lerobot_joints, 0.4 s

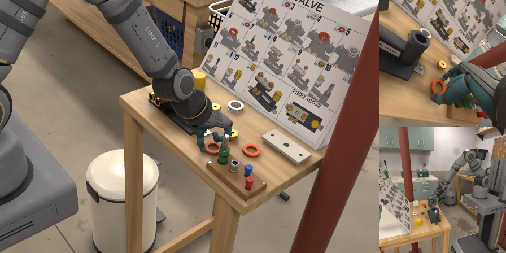R joints -6 32 -20 120 -23 -8 37, 501 -103 12, 1 0 -100, 94 -35 1, 22, tips 13 15 104, 13 64 105, 5 37 59. Torso joints 523. Base. Camera -52 -610 644, 54 57 -62, 77 -64 7
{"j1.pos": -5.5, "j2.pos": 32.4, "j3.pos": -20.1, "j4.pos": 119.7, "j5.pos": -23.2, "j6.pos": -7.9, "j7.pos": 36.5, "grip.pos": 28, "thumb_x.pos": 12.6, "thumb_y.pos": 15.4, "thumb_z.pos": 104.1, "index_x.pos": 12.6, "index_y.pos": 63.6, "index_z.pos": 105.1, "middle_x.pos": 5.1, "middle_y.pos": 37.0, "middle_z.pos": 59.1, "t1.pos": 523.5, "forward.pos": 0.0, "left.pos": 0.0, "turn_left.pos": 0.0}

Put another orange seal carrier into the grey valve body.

{"j1.pos": 4.7, "j2.pos": 22.2, "j3.pos": -7.7, "j4.pos": 120.9, "j5.pos": -27.6, "j6.pos": -0.1, "j7.pos": 36.7, "grip.pos": 9, "thumb_x.pos": 13.6, "thumb_y.pos": 26.3, "thumb_z.pos": 102.3, "index_x.pos": 13.7, "index_y.pos": 52.9, "index_z.pos": 103.3, "middle_x.pos": 5.1, "middle_y.pos": 37.0, "middle_z.pos": 55.4, "t1.pos": 523.5, "forward.pos": 0.0, "left.pos": 0.0, "turn_left.pos": 0.0}
